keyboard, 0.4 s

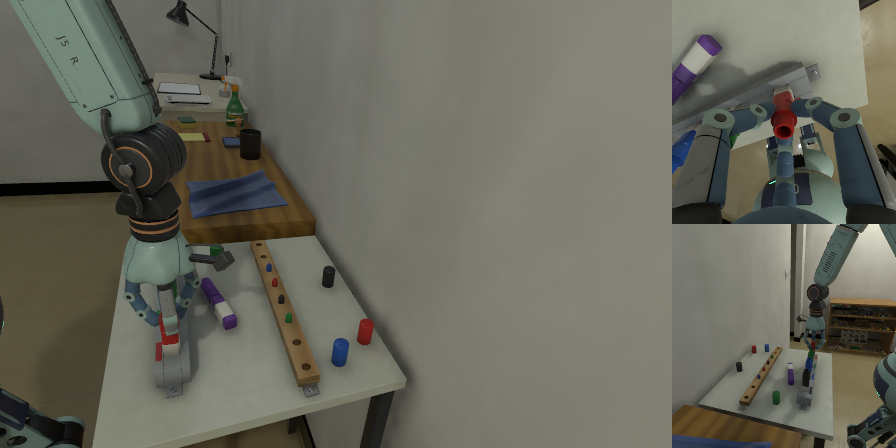R -208 419 450, 1 100 0, -55 1 -84, 20, tips 0 -18 146, 17 7 146, -14 10 146. Base. Camera 519, 5 46 89, 99 -11 0

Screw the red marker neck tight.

> r13 z10 thumb 0 -18 6 index 21 8 8 middle -18 14 8
